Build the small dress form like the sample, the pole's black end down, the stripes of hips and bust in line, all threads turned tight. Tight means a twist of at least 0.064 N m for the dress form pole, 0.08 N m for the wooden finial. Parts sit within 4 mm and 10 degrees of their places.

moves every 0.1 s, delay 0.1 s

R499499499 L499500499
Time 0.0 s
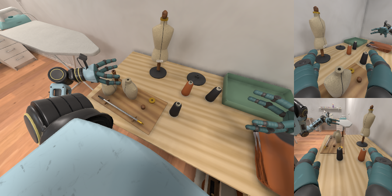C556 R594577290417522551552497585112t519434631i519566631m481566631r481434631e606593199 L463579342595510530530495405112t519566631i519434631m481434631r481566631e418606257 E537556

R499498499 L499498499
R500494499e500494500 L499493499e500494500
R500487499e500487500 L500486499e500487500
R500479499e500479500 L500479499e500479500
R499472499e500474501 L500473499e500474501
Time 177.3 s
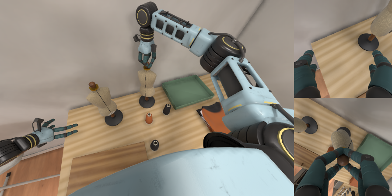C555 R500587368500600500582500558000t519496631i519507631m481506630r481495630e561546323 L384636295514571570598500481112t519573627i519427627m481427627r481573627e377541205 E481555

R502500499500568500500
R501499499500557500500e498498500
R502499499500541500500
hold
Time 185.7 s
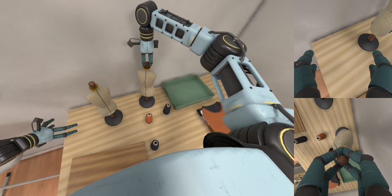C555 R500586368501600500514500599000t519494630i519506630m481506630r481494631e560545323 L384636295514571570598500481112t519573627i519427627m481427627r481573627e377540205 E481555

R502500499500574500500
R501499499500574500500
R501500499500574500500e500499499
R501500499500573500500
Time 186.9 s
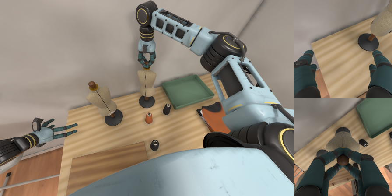C555 R500586368500600499597500476000t519494630i519505630m481506630r481494631e561545323 L384636295514571570598500481112t519573627i519427627m481427627r481573627e377540205 E481555

Rr500518490
R502499499500498500500t499506497i500489494m500489494r500512493
R502499499500488500500t499497499i500501498m500501498r500499498
R502499499500476500500t499491501i500509501m500509501r500491500
R501499499500458500500t500490501i500511501m500511501r500490501
R501499499500444501500t500491501i500511501m500511501r500490501e497498501
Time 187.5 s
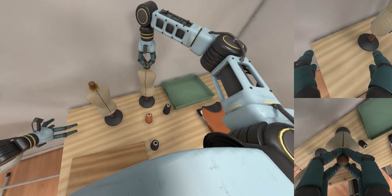C555 R500586368500600499599500485001t519491630i519508630m481508630r481491630e561545323 L384636295514571570598500481112t519573627i519427627m481427627r481573627e377540205 E481555

R501500499500434501500t500496501i500506501m500506501r500495501
R502500499500430501500t500499500i500501500m500501500r500499500
R502500499500428500500t500501500
R502499499500427500500e498499500
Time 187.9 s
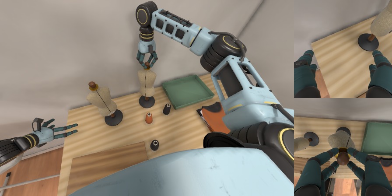C555 R500587368500600499582500557018t519483631i519517631m481517631r481483631e561546323 L384636295514571570598500481112t519573627i519427627m481427627r481573627e377541205 E481555

R501499499500427500500
R501499499500427500500
R501499499500428500500
R502499499500428500500e499497500
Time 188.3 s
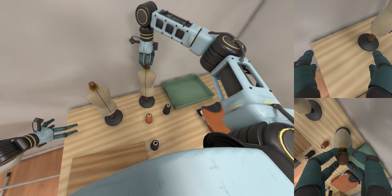C555 R500587368501600500516500599017t519484631i519517631m481517631r481484631e560546323 L384636295514571570598500481112t519573627i519427627m481427627r481573627e377541205 E481555

R502499499500428500500
R502499499500427501500
R501500499500427500500
R501500499500427500500
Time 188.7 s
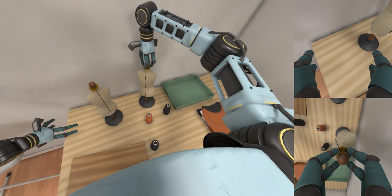C555 R500587368501600500449500586017t519484631i519517631m481517631r481484631e561545323 L384636295514571570598500481112t519573627i519427627m481427627r481573627e377541205 E481555

R501500499500427500500
R502499499500428500500e499498500
R502499499500428500500
R502499499500428500500
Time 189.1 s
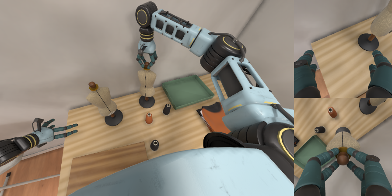C555 R500586368500600501401500513017t519484631i519517631m481517631r481484631e561545323 L384636295514571570598500481112t519573627i519427627m481427627r481573627e377541205 E481555

R502499499500427500500
R501499500500427500500e498499500
R501500500500427500500
R501500499500427500500
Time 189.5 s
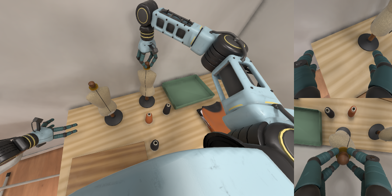C555 R500586368500600500416500446017t519484631i519517631m481517631r481484631e561545323 L384635295514571570598500481112t519573627i519427627m481427627r481573627e377540205 E481555

R501500499500427500500
R502499499500428500500e500499499
R502499499500428500500
R502499499500429500500
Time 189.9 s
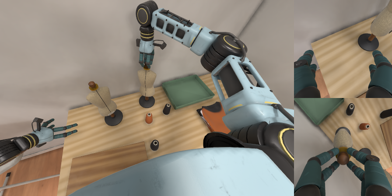C555 R500586368500600500480500402017t519484631i519517631m481517631r481484631e561545323 L384636295514571570598500481112t519573627i519427627m481427627r481573627e377540205 E481555

R501499499500438500500
R501500499500451500500
R501500499501469500500
hold
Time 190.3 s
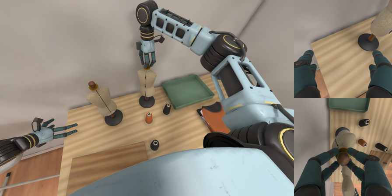C555 R500586368500600499552500415017t519484631i519517631m481517631r481484631e561545323 L384636295514571570598500481112t519573627i519427627m481427627r481573627e377540205 E481555

hold
hold
hold
hold
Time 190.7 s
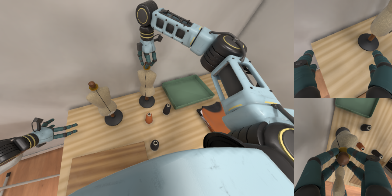C555 R500586368500600500560500420017t519484631i519517631m481517631r481484631e561545323 L384636295514571570598500481112t519573627i519427627m481427627r481573627e377540205 E481555

Rt500505500i500495500m500495500r500505500
hold
Rt500505500i500495500r500505500
Rt500505500i500495500m500495500r500505500
Rt500505500i500495500m500495500r500505500
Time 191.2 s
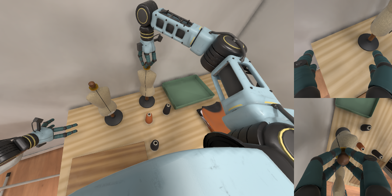C555 R500586368500600500560500420005t519490631i519511631m481512631r481489631e561545323 L384636295514571570598500481112t519573627i519427627m481427627r481573627e377540205 E481555

Rt500505500i500495500m500495500r500505500
Rt500505500i500494500m500501500r500506500
Rt500504498i500494497m500494497r500506497
Rt500509496i500486494m500485494r500514494
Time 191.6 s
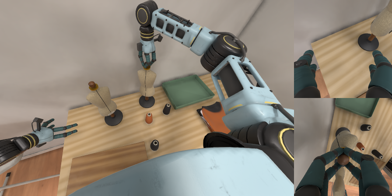C555 R500586368500600500560500420000t519494632i519508632m481510631r481492632e561545323 L384636295514571570598500481112t519573627i519427627m481427627r481573627e377540205 E481555

Rt500513493i500479489m500478490r500520489
R502499499500506501500i500479489m500480490r500520489
R502499499500516501500e500497500
R502499499500532500500t499512494
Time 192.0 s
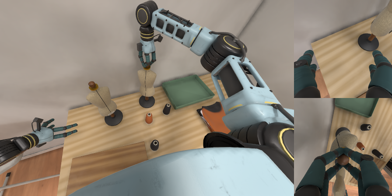C555 R500586368500600500557500418000t519495630i519507631m481506630r481494631e561545323 L384636295514571570598500481112t519573627i519427627m481427627r481573627e377540205 E481555

R502499499500549500500
R502499499500561500500
R501499499500568500500
R502499499500571500500e498499500
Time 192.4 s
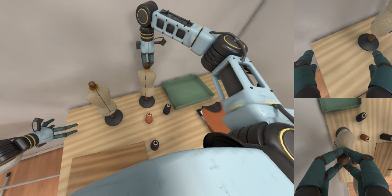C555 R500586368500600500500500400000t519495630i519506631m481506630r481494631e561545323 L384636295514571570598500481112t519573627i519427627m481427627r481573627e377540205 E481555

R501499499500572501500
R501499499500572501500
R502499499500572501500e499498500
R502499499500572500500
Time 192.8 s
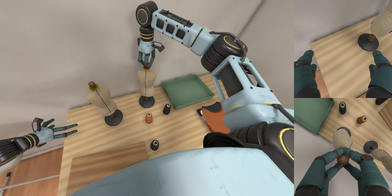C555 R500586368500600501429500430000t519495630i519506631m481506630r481494631e561545323 L384636295514571570598500481112t519573627i519427627m481427627r481573627e377540205 E481555

R502499499500572500500
R501499499500572500500
R501499499500572500500
R501499499500572501500e497499501
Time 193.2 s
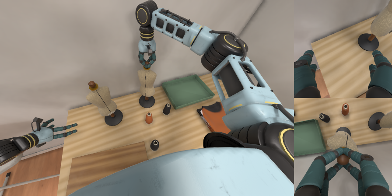C555 R500586368501600500400501502000t519495630i519506631m481506630r481494631e561545323 L384636295514571570598500481112t519573627i519427627m481427627r481573627e377540205 E481555

R501499499500572501500
R502499499500572500500
R502499499500572500500
R501499499500572500500e499498499
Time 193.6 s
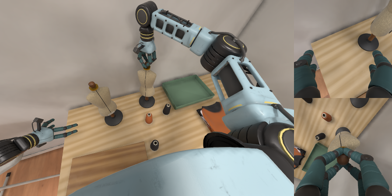C555 R500586368501600500431501572000t519495630i519506631m481506630r481494631e561546323 L384636295514571570598500481112t519573627i519427627m481427627r481573627e377541205 E481555

R501499499500572500500
R502499499500572500500
R502499499500572500500
R501499499501566500500
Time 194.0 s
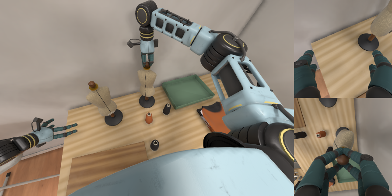C555 R500586368501600499493501600000t519495631i519506631m481506630r481495631e560545323 L384636295514571570598500481112t519573627i519427627m481427627r481573627e377540205 E481555

R501499499501556500500
R501499499500540500500e498498500
R502499499500523500500
Rr500517490
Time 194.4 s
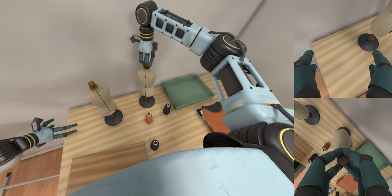C555 R500586368500600499549500587000t519495631i519505631m481507631r481496630e560545323 L384636295514571570598500481112t519573627i519427627m481427627r481573627e377540205 E481555

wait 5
R501499499500501500500
R501498498
hold
hold
hold
Rt499510495i500485492m500484492r500513492
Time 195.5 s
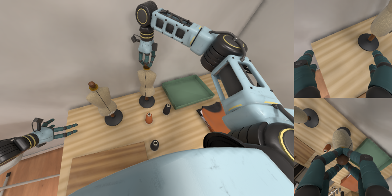C555 R500586368500600499554500584000t519494631i519505631m481507631r481496630e561545322 L384636295514571569598500481112t519573627i519427627m481427627r481573627e377540204 E481555

Rt499498498i500499497m500498497r500499497
Rt499484500i500516500m500514500r500483501
Rt500480500i500522500m500520500r500477501
R501498498t499480501i500522501r500476502
Rt500489500i500512500
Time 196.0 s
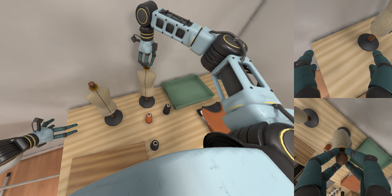C555 R500586367500600499554500584019t519481631i519516631m481516630r481485631e561545322 L384636295514571570598500481112t519573627i519427627m481427627r481573627e377540204 E481555

Rt500497500m500504500r500495500
R502500500500499500500t500501500i500501500
R502500500500496500500
R503499499500491500500r500501500
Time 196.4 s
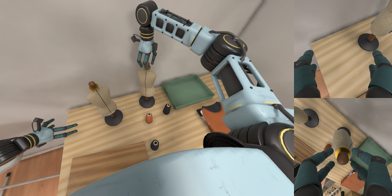C555 R500586368501600499554500584040t519472631i519528631m481527631r481472631e561545323 L384636295514571570598500481112t519573627i519427627m481427627r481573627e377540205 E481555

R506498497500485500500r500501500
R510498496500480500500
R513498496500476500500
R515498497500475500500
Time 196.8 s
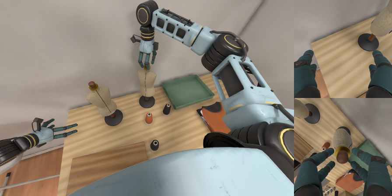C555 R501586367501600500542500591039t518473631i519528631m481527631r481472631e562545323 L384636295514571570598500481112t519573627i519427627m481427627r481573627e377540205 E481555

R512498498500478500500
R508498500500483500500
R504498500500489500500
hold
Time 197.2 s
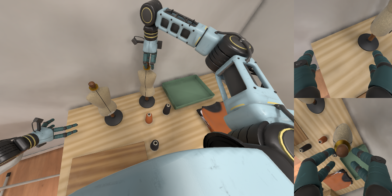C555 R505585367501600500517500599039t518473631i519528631m481527631r481472631e565545322 L384636295514571570598500481112t519573627i519427627m481427627r481573627e377540205 E481555

hold
hold
hold
Rt500505500i500495500m500496500r500505500
R501500499
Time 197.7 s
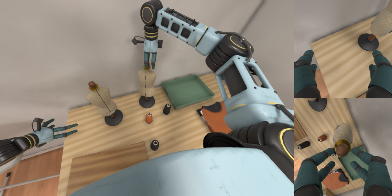C555 R505585367501600500513500599039t518473631i519528631m481527631r481472631e565545322 L384636295514571570598500481112t519573627i519427627m481427627r481573627e377540205 E481555

Rt500505500r500505500
Rt500505500i500496500m500496500r500505500
Rt500504500i500496500m500496500r500505500
Rt500499500i500496500r500505500
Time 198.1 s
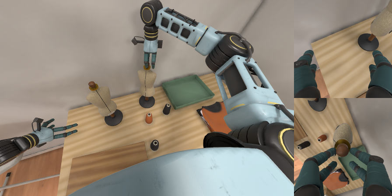C555 R505585367501600500514500599028t518478631i519523631m481522631r481478631e565545322 L384636295514571570598500481112t519573627i519427627m481427627r481573627e377540205 E481555

Ri500496500m500496500r500505500
Rt500499500i500501500r500505500
Ri500501500m500496501r500505500
Rm500496501r500505500
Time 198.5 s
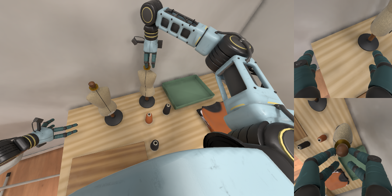C555 R505585367501600500514500599027t518477631i519520631m481518631r481485631e565545322 L384636295514571570598500481112t519573627i519427627m481427627r481573627e377540205 E481555

Rm500496500r500505500
Rm500495500r500505500
Rm500495500r500505500
Rm500495500r500505500
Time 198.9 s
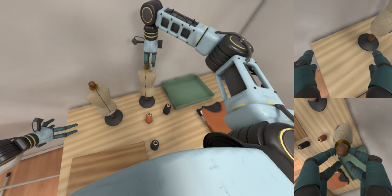C555 R505585367501600500514500599027t518478631i519521631m481513631r481490631e565545322 L384636295514571570598500481112t519573627i519427627m481427627r481573627e377540205 E481555

Rm500495500r500505500
Rm500495500
Rm500495500
Rt500510497i500485495m500486493r500514493
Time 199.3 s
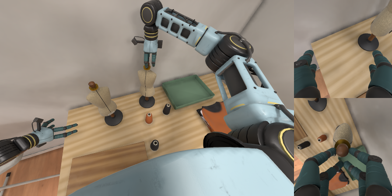C555 R505585367501600500514500599027t518478631i519521631m481508632r481494632e565545322 L384636295514571570598500481112t519573627i519427627m481427627r481573627e377540205 E481555

Rt500520492i500471487m500473483r500528482
Rt500526488i500463479m500465473r500536472
R501500498500502501500
R501501497500513501500
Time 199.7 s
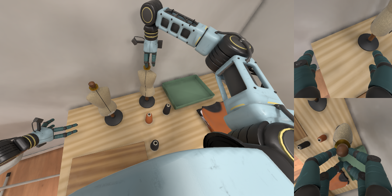C555 R505585367501600500513500599021t518481630i519517630m481505631r481496631e565545322 L384636295514571570598500481112t519573627i519427627m481427627r481573627e377540205 E481555

R501503495500523500500
R501503496500522500500
hold
hold
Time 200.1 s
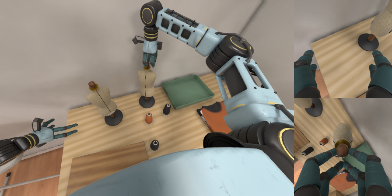C555 R505585366500600500533500594020t517481630i519517630m481505631r481496631e566546322 L384636295514570570598500481112t519573627i519427627m481427627r481573627e377541205 E481555

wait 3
Rt501513496i500480492m500481490r500520489
Rt500501500i500501500m500501500r500501500
Rt500498500i500502500m500502500r500498500
Rt500496500i500504500m500504500r500496500
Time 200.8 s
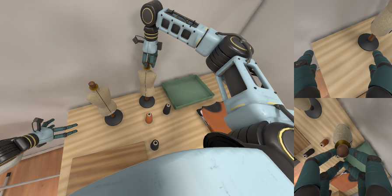C555 R505586366500600500535500594024t517480630i519520631m481508631r481494632e566546322 L384636295514571570598500481112t519573627i519427627m481427627r481573627e377540205 E481555

Rt500489500i500510500m500515499r500485499
Rt501485501i500513500m500520500r500478500
Rt501491501i500507500
R501499498t501500500i500501500
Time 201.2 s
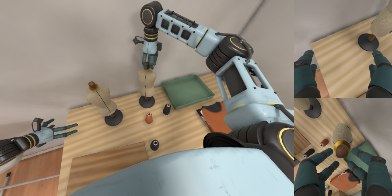C555 R505586366500600500535500594046t518467631i519529631m481522631r481479631e566546322 L384636295514571570598500481112t519573627i519427627m481427627r481573627e377540205 E481555

R501493498t500505500e498493500
R501481499t500504500
R503468498m500501500
R506457494
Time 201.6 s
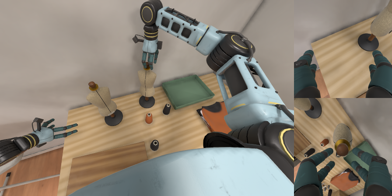C555 R505583366501600500535500594042t518471631i519529631m481528631r481472632e566545322 L384636295514571570598500481112t519573627i519427627m481427627r481573627e377541205 E481555

R515459486e511480495
R527469475e529482491
R539483466
R546492460
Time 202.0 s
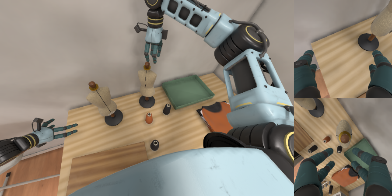C555 R510571362500600501535499594042t518471631i519529631m481529631r481471631e569539321 L384636295514571570598500481112t519573627i519427627m481427627r481573627e378540205 E481555

R548497458
R548498458
R544499460
R538499465
